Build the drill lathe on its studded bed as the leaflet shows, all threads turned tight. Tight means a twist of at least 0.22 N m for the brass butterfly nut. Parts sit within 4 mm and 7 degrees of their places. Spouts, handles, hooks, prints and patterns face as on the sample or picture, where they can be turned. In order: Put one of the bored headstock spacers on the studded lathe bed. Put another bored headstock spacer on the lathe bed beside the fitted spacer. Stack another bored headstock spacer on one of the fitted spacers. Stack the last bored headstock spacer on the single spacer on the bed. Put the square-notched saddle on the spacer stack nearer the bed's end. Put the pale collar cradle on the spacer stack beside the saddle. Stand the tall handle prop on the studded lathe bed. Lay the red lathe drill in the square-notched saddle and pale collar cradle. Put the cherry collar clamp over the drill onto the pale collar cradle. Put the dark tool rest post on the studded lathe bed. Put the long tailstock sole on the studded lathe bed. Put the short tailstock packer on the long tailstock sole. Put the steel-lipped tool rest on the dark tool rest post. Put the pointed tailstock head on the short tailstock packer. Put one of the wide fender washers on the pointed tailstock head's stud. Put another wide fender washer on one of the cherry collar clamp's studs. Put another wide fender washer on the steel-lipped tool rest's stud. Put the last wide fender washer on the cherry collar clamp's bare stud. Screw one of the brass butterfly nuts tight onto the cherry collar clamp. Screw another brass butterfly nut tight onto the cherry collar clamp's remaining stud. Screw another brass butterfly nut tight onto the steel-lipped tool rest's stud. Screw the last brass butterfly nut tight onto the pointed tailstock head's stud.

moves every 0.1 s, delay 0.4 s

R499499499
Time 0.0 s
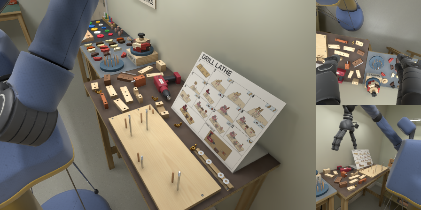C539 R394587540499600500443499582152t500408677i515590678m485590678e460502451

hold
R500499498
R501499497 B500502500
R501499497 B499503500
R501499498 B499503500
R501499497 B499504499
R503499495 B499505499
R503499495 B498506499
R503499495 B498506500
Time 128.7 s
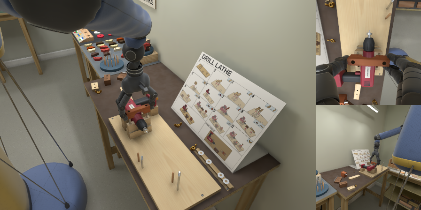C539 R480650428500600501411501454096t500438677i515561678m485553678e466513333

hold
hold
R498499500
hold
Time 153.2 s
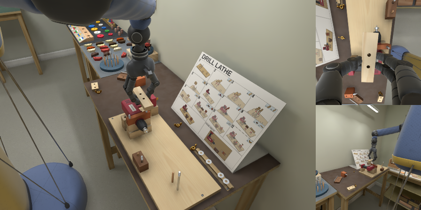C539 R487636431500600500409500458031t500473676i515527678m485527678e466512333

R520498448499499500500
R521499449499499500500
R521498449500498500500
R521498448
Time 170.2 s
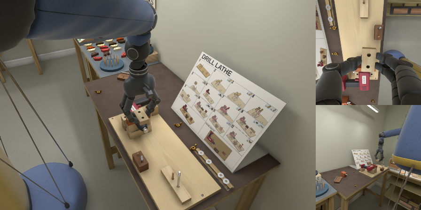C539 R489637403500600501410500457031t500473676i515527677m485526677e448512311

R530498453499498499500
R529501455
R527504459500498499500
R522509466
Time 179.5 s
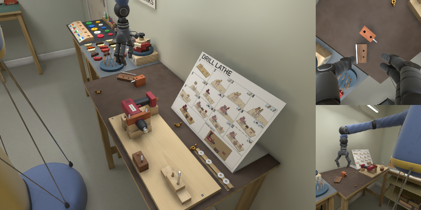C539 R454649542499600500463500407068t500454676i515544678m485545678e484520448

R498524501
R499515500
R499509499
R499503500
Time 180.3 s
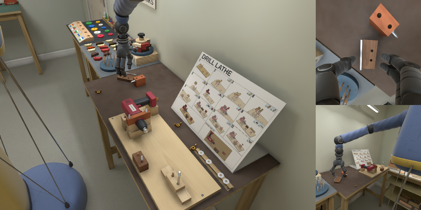C539 R452670549500600501466501406068t500454676i515544678m485545678e480534457

R498499500
R499503500
R499507500
R498514500
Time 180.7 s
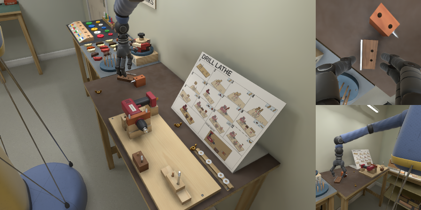C539 R452670549500600501466500406068t500454676i515544678m485545678e480534457

R498518500
R499519500
R499516500
R498510500
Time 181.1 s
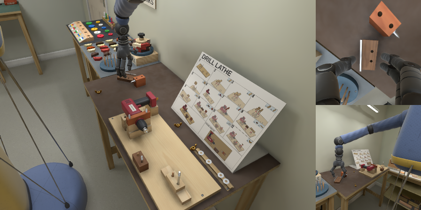C539 R452675549500600500466500406068t500454676i515544678m485545678e479536457

R499504500
hold
hold
Rt500504500i500496500m500496500
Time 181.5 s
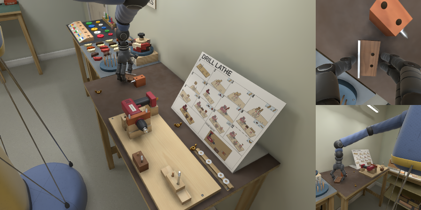C539 R452681549500600500466500406068t500454676i515544678m485545678e478541458

Rt500512500i500489500m500488500
Ri500489500
Rt500506500i500494500m500494500
Rt500504499i500497500m500498500
Rt500514496i500491498m500491498
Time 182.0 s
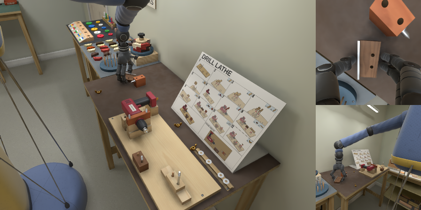C539 R452681548500600500466500406065t500456676i515543678m485543678e478541458

Rt500523493i500484496m500484496
Ri500483496
Rt500523493i500480495m500481495
hold
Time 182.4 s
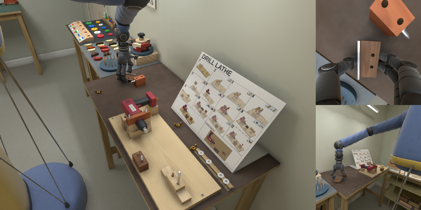C539 R452681549500600500466500406051t500463676i515537678m485537678e478541458

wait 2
R499494501
R499488500
R499476499
R499466495500501500500
R501460485500502500500e510474483
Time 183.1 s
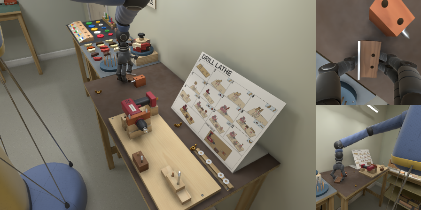C539 R452680549500600500466500406049t500464676i515536678m485536678e478541458

R504460473499503500500
R508461463499505500500
R509464457500506500500
R509466454500506500500
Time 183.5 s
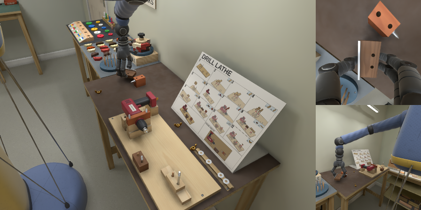C539 R453666544500600501464501407049t500464676i515536678m485536678e481533453

R509467453499506501500
R508469452499506501500e507480451
R509471451499506500500e505481449
R509476449499506500500e503483446
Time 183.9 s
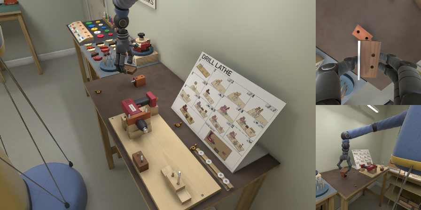C539 R456653529501600502457502410049t500464676i515536678m485536678e487523435

R510483446499507501500
R511490445499507501500
R511495445499507500500
R510498445499507500500
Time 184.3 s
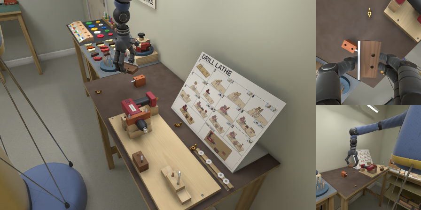C539 R461642508501600501449501414049t500464676i515536678m485536678e489515413

R510499445499507500500e490498441
R510499445499507500500e488498440
R510498445500507500500e484499440
R510499445500507500500e480499439
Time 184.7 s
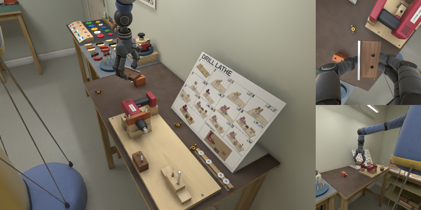C539 R466640482500600501440501420049t500464676i515536678m485536678e487513387

R511498445500507500500
R511498445499507500500
R510499445499507500500
R510499445499507500500
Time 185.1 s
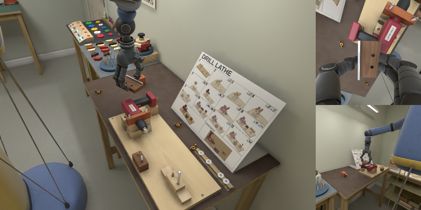C539 R471640461500600501433501426049t500464676i515536678m485536678e481512362

R510499445499507500500e469501447
R510498445500507499500e465499449
R510498446500507499500
R510498445500507500500
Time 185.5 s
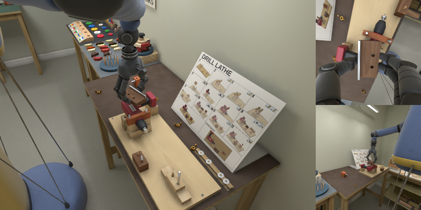C539 R477640435500600501425500434049t500464676i515536678m485536678e469513338

R510499445499507500500
R511500446499507500500
R511502449499507499500
R509510455499506499500
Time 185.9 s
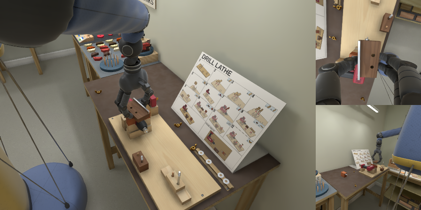C539 R481640414500600501419501441049t500464676i515536678m485536678e454514317

R506517463500505500500
R504522476500503500500
R502522487
R500520496499501499500
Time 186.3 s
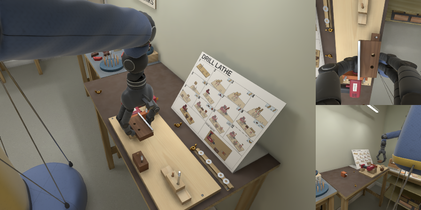C539 R486642393501600501414501449049t500464676i515536678m485536678e440516304

R499515500
R498510501
R498505500
R498501500
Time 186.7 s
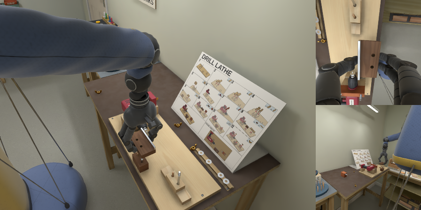C539 R487652385500600500412500452049t500464676i515536678m485536678e438517302

hold
hold
R499499501
R499501501500500499500
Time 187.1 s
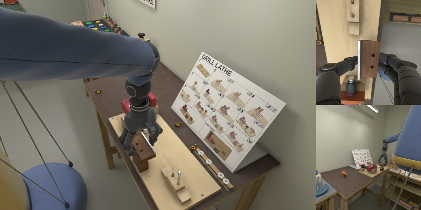C539 R487656385501600500412501452049t500464676i515536678m485536678e439518303

R498503501
R498504500
R498505501
R498506501
R498507501
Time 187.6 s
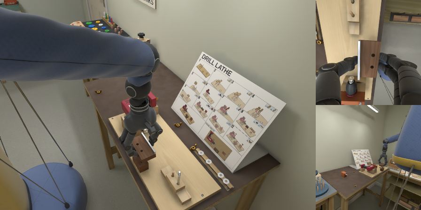C539 R487656386501600500412501452049t500464676i515536678m485536678e439518303

R499508500
R499510501e506499504
R498512501
R499511501
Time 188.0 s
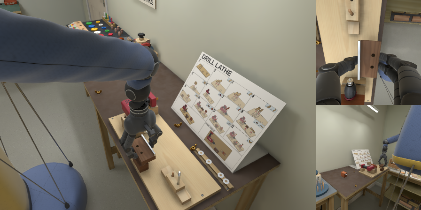C539 R487659386501600500412501452049t500464676i515536678m485536678e440519304

R498509500
R498506500500500499500
R498502500
R499500500
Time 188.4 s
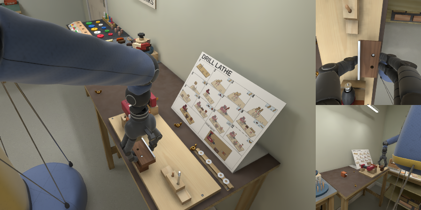C539 R487665386501600500412501452049t500464676i515536678m485536677e443519306

hold
hold
Rt500517496i500485497m500486497
Rt500506499i500495499m500495499
